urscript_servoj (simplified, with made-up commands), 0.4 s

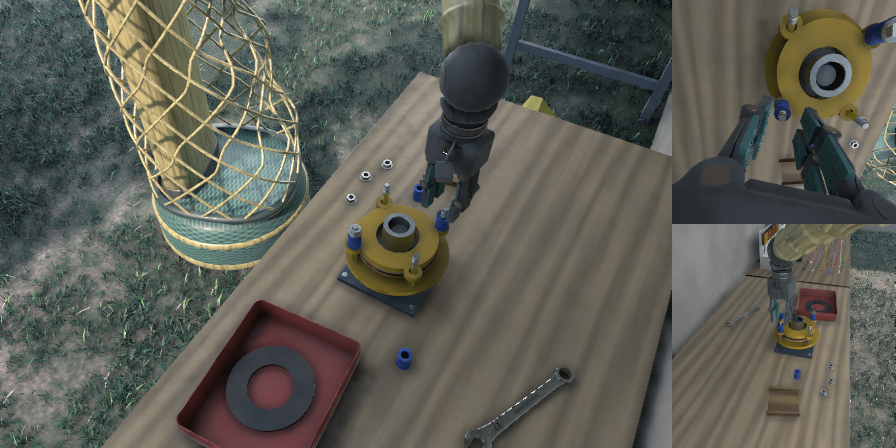R joints 102 1 -59 86 -106 61 42, 693 -675 165, 0 0 -100, -85 52 0, 36. Torso joints 768. Camera 626 -1288 815, -12 63 -77, 98 18 0
servoj([1.7768, 0.0234, -1.0315, 1.4986, -1.8489, 1.0611, 0.7274])
rq_move(173)
set_torso([0.768])

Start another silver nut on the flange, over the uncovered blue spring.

servoj([1.8617, -0.0483, -0.9792, 1.6538, -1.8617, 0.9994, 0.2245])
rq_move(182)
